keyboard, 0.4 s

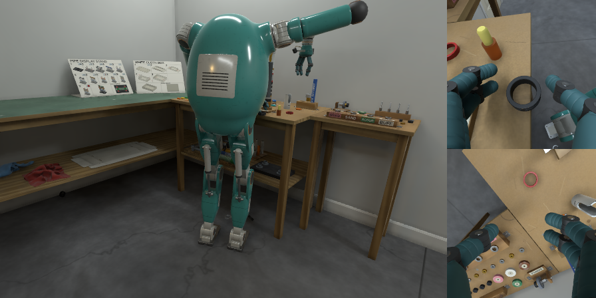R 458 55 1554, 0 100 -1, -30 1 95, 55, tips 0 -37 145, 12 36 147, -12 35 147. L 233 258 1501, 71 55 -43, -61 19 -76, 58, tips 0 38 145, 12 -37 147, -12 -37 147. Base. Camera 1074, 1 32 95, 100 -3 0

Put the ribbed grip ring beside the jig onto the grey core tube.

L> f14
